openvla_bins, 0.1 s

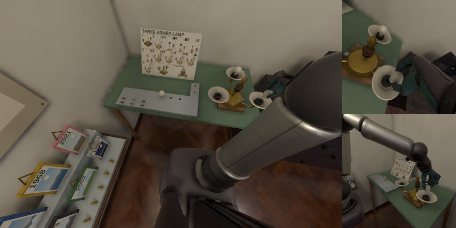R 509 -110 594, 1 50 87, 31 -83 47, 31, tips 15 24 124, 24 70 125, 6 70 125, -10 43 56, -22 42 51. Base. Camera 1427, 0 -50 -87

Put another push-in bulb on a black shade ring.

128 130 131 128 128 128 44 128 128 128 128 128 128 128 128 128 128 128 128 128 128 128 128 128 128
